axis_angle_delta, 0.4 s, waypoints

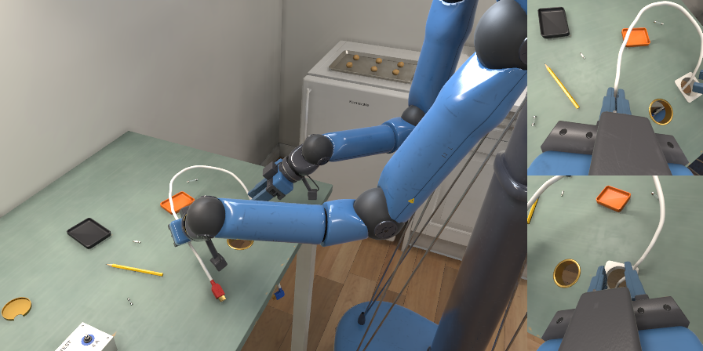R 515 0 41, 70 9 -71, 12 -99 0, 34. L 636 196 76, 41 -54 -73, -79 -61 0, 6. Base. Camera 342 918 772, 13 -81 -57, -99 -16 0

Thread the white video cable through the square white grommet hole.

right position: -0.6 -3.4 6.6; rotation: -0.14 0.99 0.00 9.2
left position: -2.1 0.6 -0.5; rotation: 0.31 0.10 -0.95 12.0; gripper: 0.0
base: 0.0 0.0 0.0
